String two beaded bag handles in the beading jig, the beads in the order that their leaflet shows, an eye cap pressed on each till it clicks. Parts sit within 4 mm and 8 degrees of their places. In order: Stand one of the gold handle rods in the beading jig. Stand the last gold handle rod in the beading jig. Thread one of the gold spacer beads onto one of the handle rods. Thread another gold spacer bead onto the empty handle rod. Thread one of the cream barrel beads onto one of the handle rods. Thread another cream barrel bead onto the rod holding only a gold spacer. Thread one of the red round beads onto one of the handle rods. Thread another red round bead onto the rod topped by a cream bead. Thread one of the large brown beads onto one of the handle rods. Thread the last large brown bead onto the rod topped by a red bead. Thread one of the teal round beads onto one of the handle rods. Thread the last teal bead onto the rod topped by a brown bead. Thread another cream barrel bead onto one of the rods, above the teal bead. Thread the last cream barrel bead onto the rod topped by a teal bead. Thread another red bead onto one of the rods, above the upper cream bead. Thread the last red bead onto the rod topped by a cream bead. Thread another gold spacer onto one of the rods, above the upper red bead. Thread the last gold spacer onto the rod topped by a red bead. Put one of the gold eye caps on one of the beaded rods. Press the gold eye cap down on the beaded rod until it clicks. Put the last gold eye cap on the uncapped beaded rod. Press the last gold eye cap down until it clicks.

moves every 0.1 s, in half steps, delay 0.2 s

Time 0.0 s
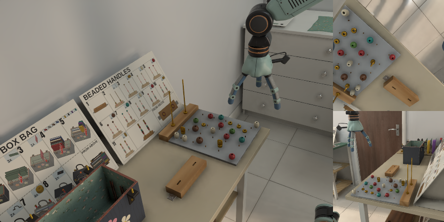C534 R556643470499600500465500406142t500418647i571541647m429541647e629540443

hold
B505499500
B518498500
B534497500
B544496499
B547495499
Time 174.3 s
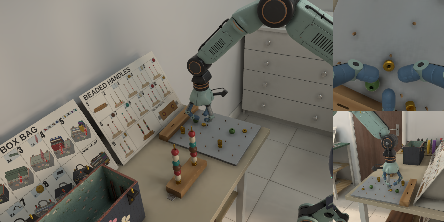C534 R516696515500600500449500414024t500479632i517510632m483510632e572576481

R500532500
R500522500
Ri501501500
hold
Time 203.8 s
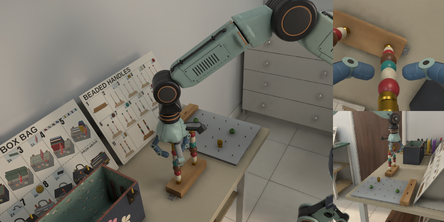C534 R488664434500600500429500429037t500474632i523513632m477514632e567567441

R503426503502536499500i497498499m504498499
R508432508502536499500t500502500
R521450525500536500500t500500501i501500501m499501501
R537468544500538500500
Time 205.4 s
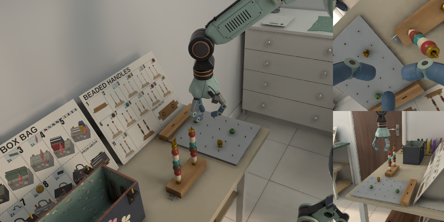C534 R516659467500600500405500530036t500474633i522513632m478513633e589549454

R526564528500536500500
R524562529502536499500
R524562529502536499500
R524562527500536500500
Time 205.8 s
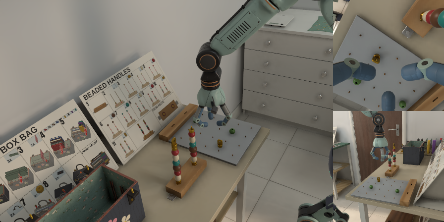C534 R522673474500600500416500555036t500474633i522513632m478513633e585552458

R523564525500532500500
R518562522502526501500
R511550511
R504534505500504500500
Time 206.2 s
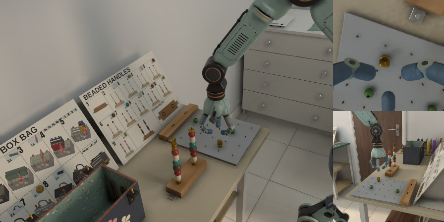C534 R527687480500600500433500574036t500474633i522513632m478513633e580557462

R501516502
R500504500
hold
hold
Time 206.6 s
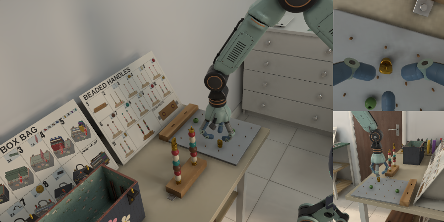C534 R527691480500600500434500575036t500474633i522513632m478513633e578560464

Rt500505500i496498500m504498500
Rt500502499i498499499m503499499
Rt500504500i496498500m504498500
Rt500501499i498499499m502499499
Rt500502501i498499501m501499501
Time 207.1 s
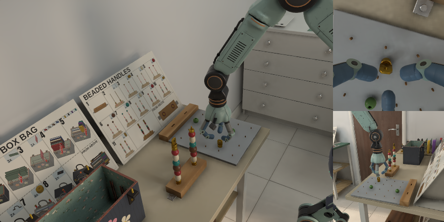C534 R527691480500600500434500575030t500477632i520512632m480512632e578559463

Rt500500499i498499499m502498499
R500502500t500499500i500500501m500500501
R504510501t500500501
R509522504t500501501
R507540502
R502552501
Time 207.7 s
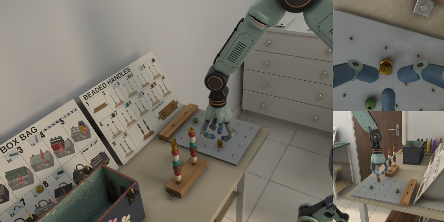C534 R528693480500600500434500575027t500478633i518511633m482511633e577560464

R498544501
R500528500
R500514500
hold
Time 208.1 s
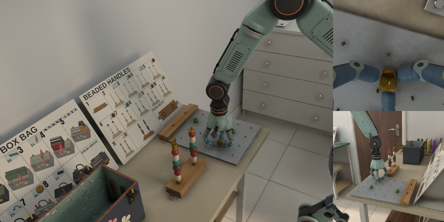C534 R528702481500600500434500575026t500479633i518511633m482511633e573566466

hold
Rt500505500i495497500m505497500
hold
Rt500505500
Rt500504500i495497500m505497500
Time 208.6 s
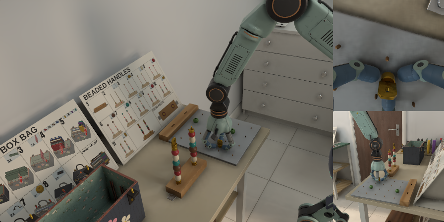C534 R528703481500600500434500575019t500483633i515509633m485509633e572566466

Rt500499500i495497500m501499500
Rt500500499i498499499m502499499
Rt500503497i496498496m505497496
Ri497499496m505498496
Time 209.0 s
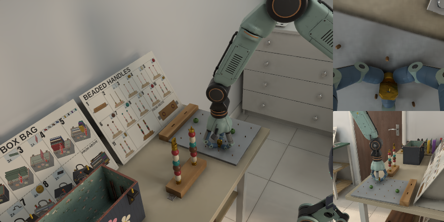C534 R528703481500600500434500575015t500483633i513507634m486508634e572566466

Rt500503498
Rt500502499i497499498
R500498500m503497498
R500486500
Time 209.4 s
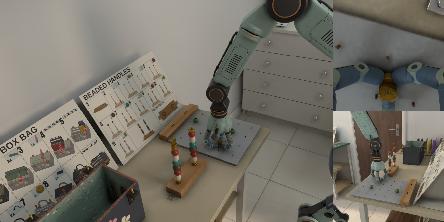C534 R528703481500600500434500575014t500485632i513507632m487508632e572566466

R500472500500498500500
R499458498500488500500m504497497
R499448498500476500500i497498498
R496444495500468500500
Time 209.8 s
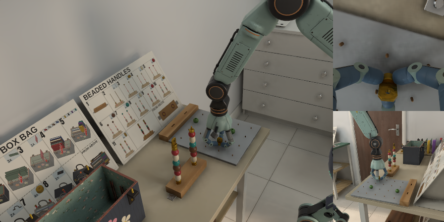C534 R528699481500600500433500574014t500485632i513507632m487507633e575563465

R492448492500464500500
R484450488500462500500t500503498i496498498m505497497
R483452482499462498500
R480454481499462498500
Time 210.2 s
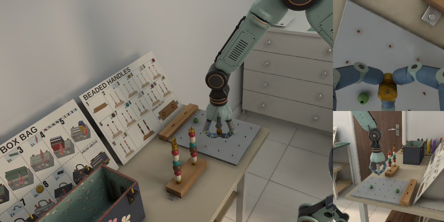C534 R526686479499600500414499552014t500484632i513507632m487507632e581556462

R478454479498462501500
R478456479498464501500
R478456479500464500500
R478456479500462500500
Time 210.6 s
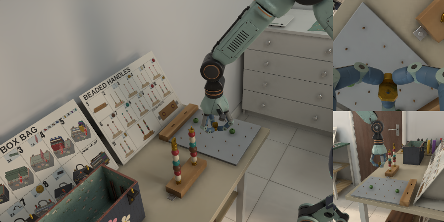C534 R522676474500600500403500525014t500485632i513507632m487507632e584553458

R478456479500462500500
R477456477500462500500
R477456477499464498500
R475458478499464498500
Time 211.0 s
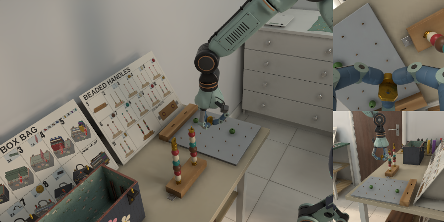C534 R517667470499600500400499499014t500485632i513507632m487507632e586551455

R473462476498464501500
R472464472498462501500
R469468469500462500500
R466476468500464500500
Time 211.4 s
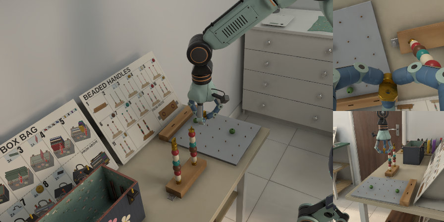C534 R511657463500600500405500467014t500485632i513507632m487507632e586551453

R464484466500466500500
R469492471500478500500
R475496478
R486500487
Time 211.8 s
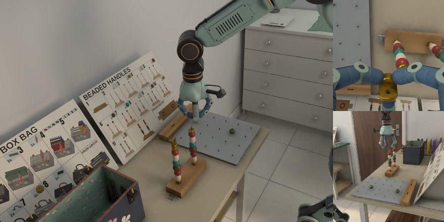C534 R504653457500600500415500447014t500485632i513507632m487507632e583553450

hold
hold
hold
Rm505496497
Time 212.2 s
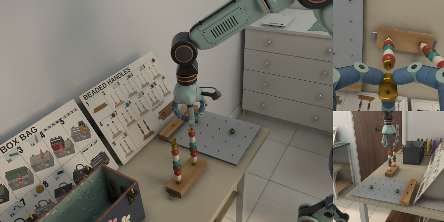C534 R502653455500600500416500446014t500485632i513507632m487507632e581554450

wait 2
R502512499500506500500
R502524499500512500500
R500526500500510500500
R500520500
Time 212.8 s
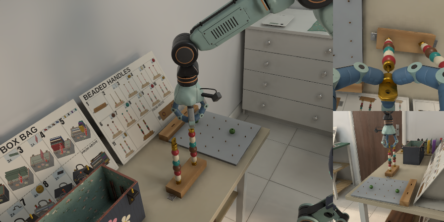C534 R502655455500600500414500450014t500485632i513507632m487507632e581554450

R500518500
R500514500
R500508500
hold
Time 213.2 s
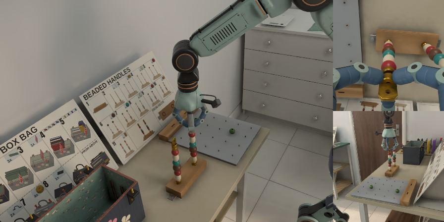C534 R502659455500600500413500451014t500485632i513507632m487507632e579556450

hold
hold
Rt500501499i498499499m502498498
Rt500500499i499500500m501500500
Rt500498500i502501500m498501500
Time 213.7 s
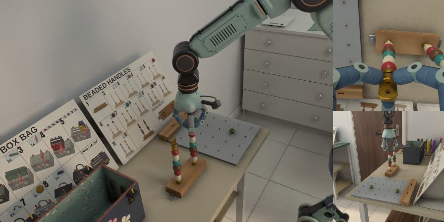C534 R502660455500600500413500451014t500485632i513507632m487507632e579556450

Rt500496500i504502500m496502500
Rt500496500i504502500m496502500
Ri503502500
Ri502502500m498502500
